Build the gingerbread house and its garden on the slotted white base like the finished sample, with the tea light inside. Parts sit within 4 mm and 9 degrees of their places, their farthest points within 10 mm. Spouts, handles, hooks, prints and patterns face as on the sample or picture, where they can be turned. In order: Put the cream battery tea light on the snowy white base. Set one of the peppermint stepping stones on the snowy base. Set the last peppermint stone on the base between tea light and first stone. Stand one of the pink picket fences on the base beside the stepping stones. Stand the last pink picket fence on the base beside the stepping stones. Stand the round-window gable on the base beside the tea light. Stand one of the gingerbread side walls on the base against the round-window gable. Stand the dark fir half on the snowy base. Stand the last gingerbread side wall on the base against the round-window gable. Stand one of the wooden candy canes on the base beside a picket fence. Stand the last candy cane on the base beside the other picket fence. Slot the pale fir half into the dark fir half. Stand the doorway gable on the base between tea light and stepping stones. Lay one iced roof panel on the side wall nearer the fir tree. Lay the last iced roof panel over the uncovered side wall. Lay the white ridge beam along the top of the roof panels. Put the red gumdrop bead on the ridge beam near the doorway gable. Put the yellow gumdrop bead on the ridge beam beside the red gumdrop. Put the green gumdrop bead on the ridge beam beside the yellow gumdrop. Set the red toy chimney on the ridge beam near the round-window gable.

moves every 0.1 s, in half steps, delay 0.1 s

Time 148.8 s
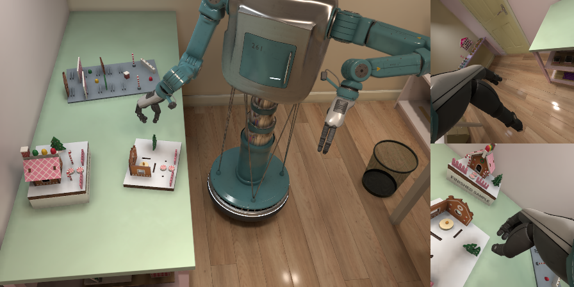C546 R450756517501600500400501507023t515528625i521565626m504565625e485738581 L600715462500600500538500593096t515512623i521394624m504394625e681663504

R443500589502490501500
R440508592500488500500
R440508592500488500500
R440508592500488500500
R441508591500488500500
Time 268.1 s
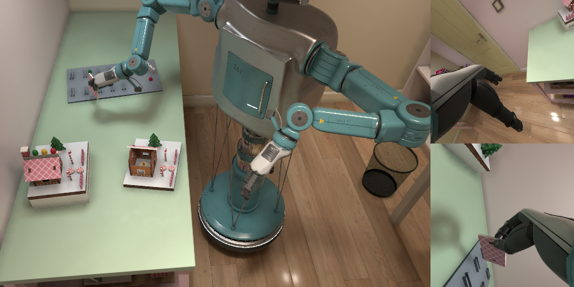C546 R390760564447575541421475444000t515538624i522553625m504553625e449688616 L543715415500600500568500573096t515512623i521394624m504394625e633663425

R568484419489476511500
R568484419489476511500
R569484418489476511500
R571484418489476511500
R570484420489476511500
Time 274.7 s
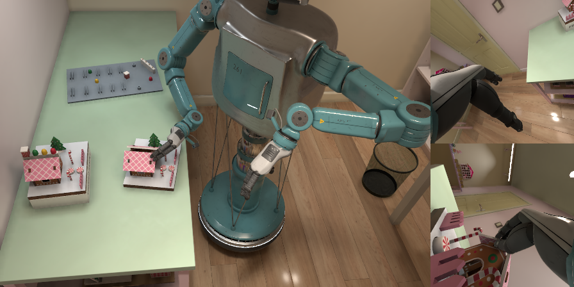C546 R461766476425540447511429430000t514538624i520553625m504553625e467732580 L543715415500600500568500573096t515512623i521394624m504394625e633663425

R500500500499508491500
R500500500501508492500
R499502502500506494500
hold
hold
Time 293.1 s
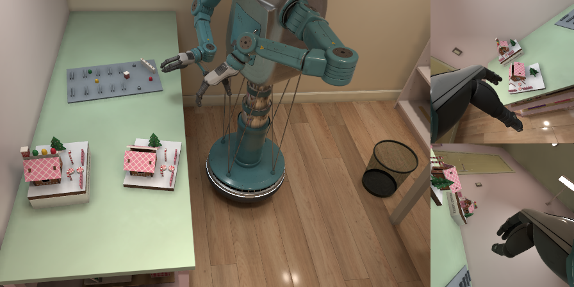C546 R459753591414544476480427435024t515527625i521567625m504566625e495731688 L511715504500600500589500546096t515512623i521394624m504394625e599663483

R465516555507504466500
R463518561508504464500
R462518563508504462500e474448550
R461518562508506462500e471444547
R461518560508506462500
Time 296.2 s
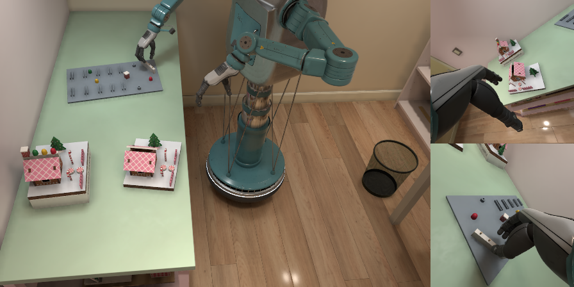C546 R431776643500600500426500433028t515525625i521568625m504568625e487705716 L511715504500600500589500546096t515512623i521394624m504394625e599663483

Re536550486
Re538554480
Re540556475
Re540558469
Re541556462
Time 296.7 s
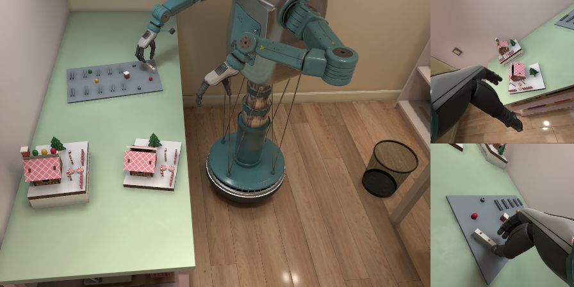C546 R431776643500600500426500433028t515525625i521568625m504568625e497718711 L511715504500600500589500546096t515512623i521394624m504394625e599663483

Re530540469
hold
hold
hold
R501490498
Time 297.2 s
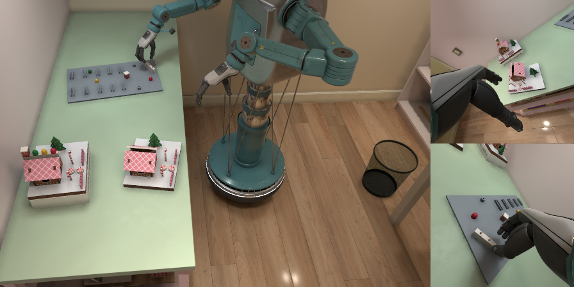C546 R431776643500600500426500433028t515525625i521568625m504568625e503726706 L511715504500600500589500546096t515512623i521394624m504394625e599663483

R501480498
R500476500
R499478502
R499486502
hold
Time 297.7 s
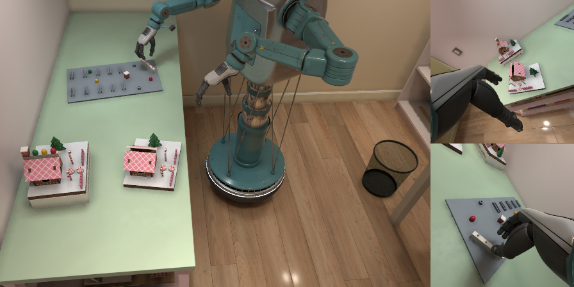C546 R431772643500600500426500433028t515525625i521568625m504568625e502725707 L511715504500600500589500546096t515512623i521394624m504394625e599663483

hold
hold
B502503504
B507512516
B514525532
B521537546
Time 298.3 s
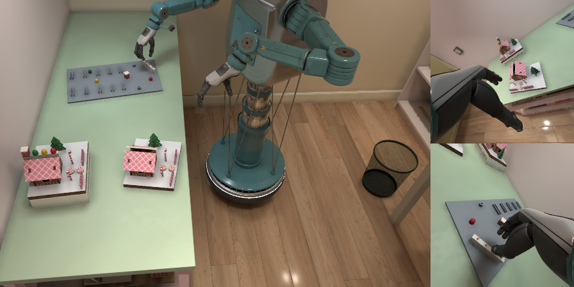C546 R430772638500600500427500432028t515525625i521568625m504568625e500725703 L513715501500600500588500548096t515512623i521394624m504394625e602662482

R501498492 B525546557
B526550562
B526549562
B524545557
B520537548
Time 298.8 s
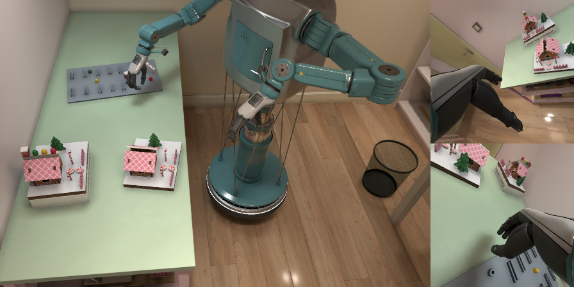C546 R430771579500600500443500418028t515525625i521568625m504568625e484725658 L540715463500600500575500566096t515512623i521394624m504394625e631663464

B515527535
B508514519
hold
hold
hold
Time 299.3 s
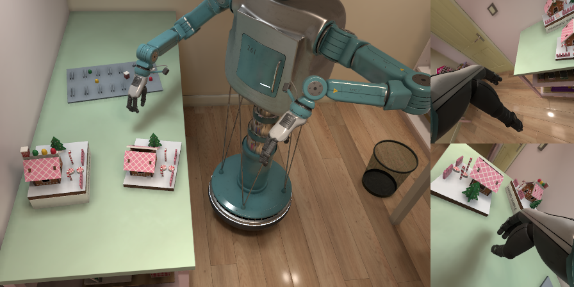C546 R435771549500600501453501412028t515525625i521568625m504568625e480725634 L558716446499600501567500574096t515512623i521394624m504394625e648663458

hold
hold
hold
hold
hold
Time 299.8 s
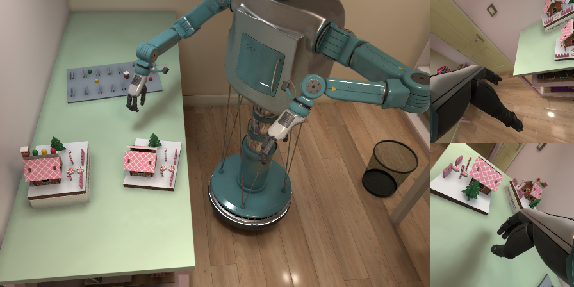C546 R435771550500600500453500412028t515525625i521568625m504568625e480725635 L557715447500600500568500574096t515512623i521394624m504394625e647663458

hold
R505496487498500506500t500507500i500495500m501495500
R513490473494498510500
R520484454489498517500i500494500m500495500
R526480439487498523500i500498500m500499500
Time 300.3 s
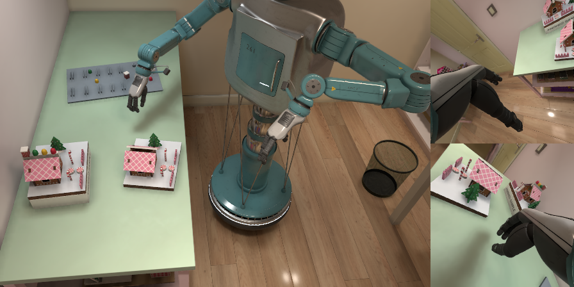C546 R436770547496600498453497412020t515530625i521565626m504565625e481726634 L557715447500600500568500574096t515512623i521394624m504394625e647663458

R532476424485498526500t501508498i500494498m500497499
R535474417482496529500t500502499i500498499m500499499
R538474414481496531500t500499500i500500501m500498500
R537474416481496533500i500502501
R537472416481498533500
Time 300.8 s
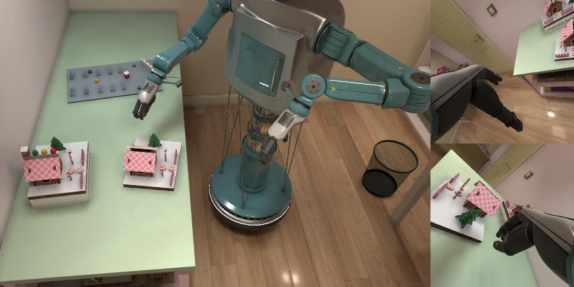C546 R442765530475596486458476412010t516536624i521560624m504562624e490736623 L557715447500600500568500574096t515512623i521394624m504394625e647663458

R536474415481498531500
R536474413481496531500
R536476415481496533500e551518441
R536476415481496533500e536510446
R534476414481498531500e524504445
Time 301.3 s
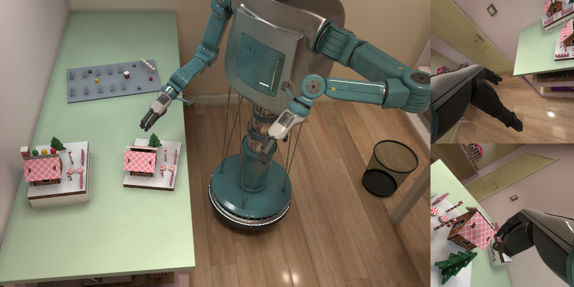C546 R451756504447579468473449419013t515533624i521561625m504561625e504743607 L557715447500600500568500574096t515512623i521394624m504394625e647663458

R533480416481498531500e523500442
R532486418481496531500e528498440
R529506432485496526500e530498445
R524526445489498522500e513494456
R515534467493498512500e486494475
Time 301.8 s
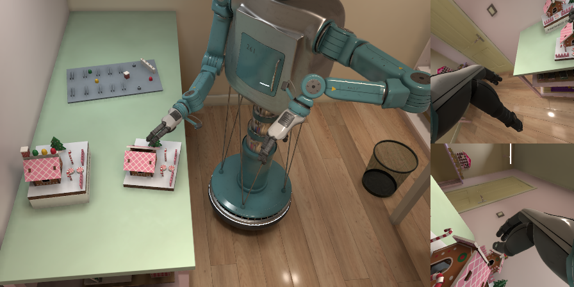C546 R459752482430556455492431428013t515533624i521561625m504561625e511743592 L557715447500600500568500574096t515512623i521394624m504394625e647662458

R504530489496498505500e470494495
R497520501e478496502
Re490498503
hold
hold
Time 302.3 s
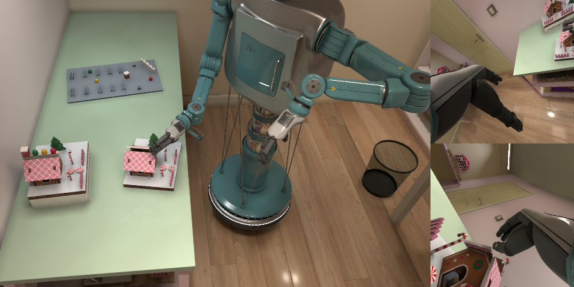C546 R461758477427550453496429430013t515533624i521561625m504561625e507742589 L557715447500600500568500574096t515512623i521394624m504394625e647662458

hold
hold
R497510501
R497520501501502503500
R497530501
R499540502
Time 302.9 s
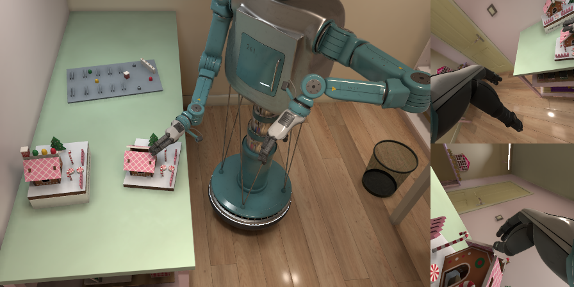C546 R460759477427549453497429430010t514536623i521561625m504561625e507742588 L557715447500600500568500574096t515512623i521394624m504394625e647662458

R497542501t504493502
R497538501t504487504
Rt506482506
Rt504479506
Rt503476506
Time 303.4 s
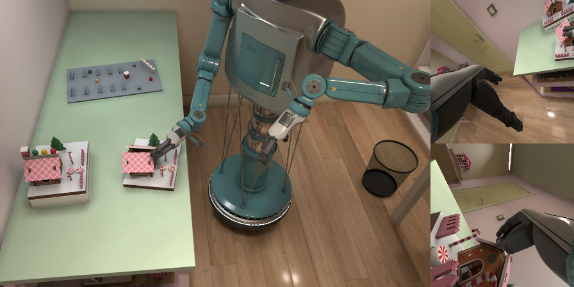C546 R461765477426549453497429430001t515545620i521561625m504561625e505741587 L558715447500600500567500574096t515512623i521394624m504394625e647662458

Rt502474505
Rt501472505
R495516507t501470505
Rt500469505
R496512509t500467505
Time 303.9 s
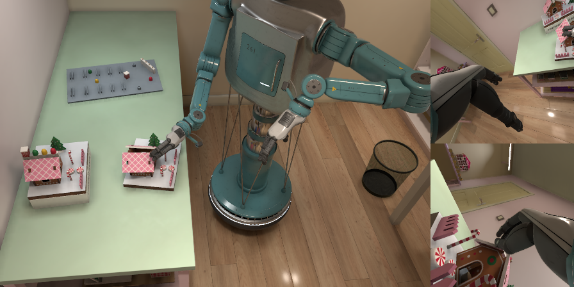C546 R461765476426548453498428430004t517542621i521561625m504561625e505741587 L558715447500600500568500574096t515512623i521394624m504394625e647662458

R496502509t500466505
R496492511t500465504
R496484511t499467503
R494480509e498502510
R496482505t498479500e490500509
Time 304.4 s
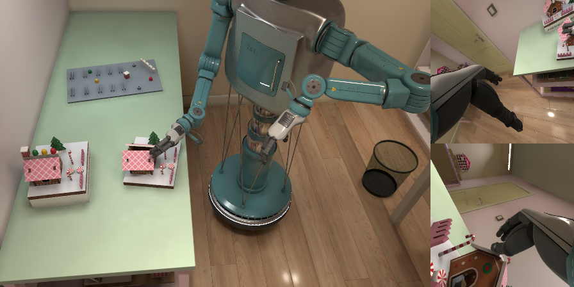C546 R461761477426549453497429430020t517526626i521561625m504561625e506741588 L557715447500600500568500574096t515512623i521394624m504394625e647662458

R498488506t497487499e491500507
R499496504t497493499
Rt497499500
Rt497503500
Rt497506500
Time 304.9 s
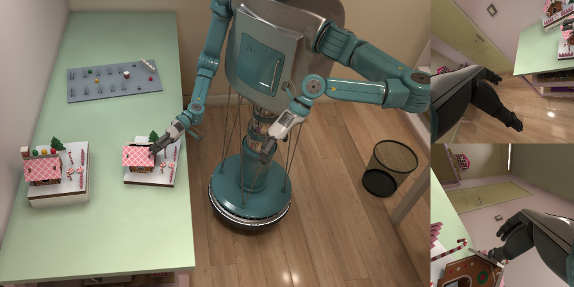C546 R460758477426549454497429430032t516514626i521561625m504561625e505741589 L557715447500600500568500574096t515512623i521394624m504394625e647663458

Rt498509499
Rt500510499
Rt501510499
Rt502509499
R500494500t501501499i500505500m500506500
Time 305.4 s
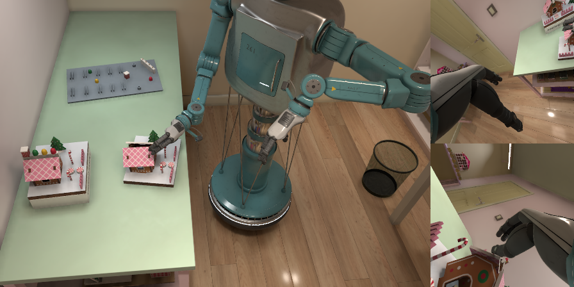C546 R460758478426549454497429429020t514526625i521561625m504561625e505741589 L557715447500600500568500574096t515512623i521394624m504394625e647663458

R500478500t501492499i500511500m500511500e490498505
R497466501501500496500t501486500i500515500m500516500e477496508
R491460505509496488500t500483500i500517500m500517500e467494513
R490464509515492482500t500484500i500516500m500516500e456490515
R489474511520490478500m500510500
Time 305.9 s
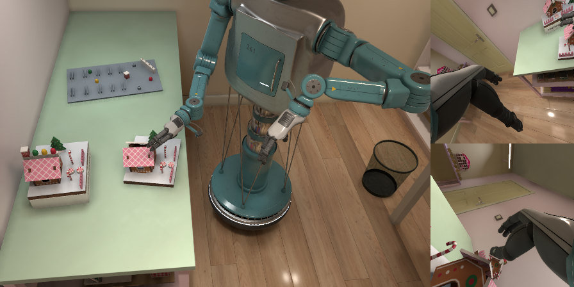C546 R459752478429553455495431428044t515518625i521577625m504577625e501741591 L557715447500600500568500574096t515512623i521394624m504394625e647663458

R487490512524488473500i500505500
R487502512524486471500
R485504511524488471500
R485506511524488471500
R484506513525488469500
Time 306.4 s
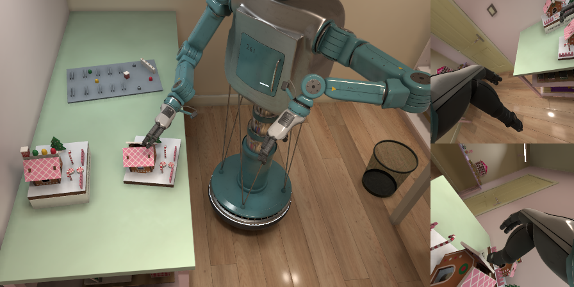C546 R457750481448576461489449415065t515507624i521587625m504587625e483734593 L557715447500600500568500574096t515512623i521394624m504394625e647663458

R484506513525488469500
R485506511525488469500
R483506510525488469500
R483508510524488471500
R485512511524488471500
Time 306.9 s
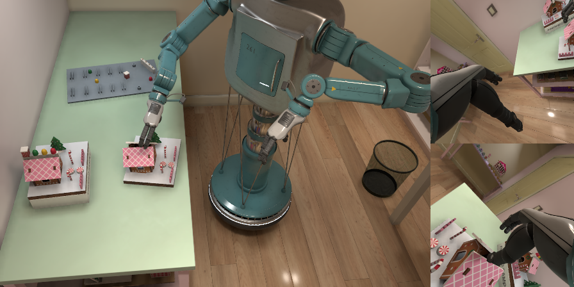C546 R454752485472593475488470405065t515507624i521587625m504587625e468721592 L557715447500600500568500574096t515512623i521394624m504394625e647663458

R486520509522488472500
R488532508518490475500
R491544505514492482500
R497544503508496490500
R499534502
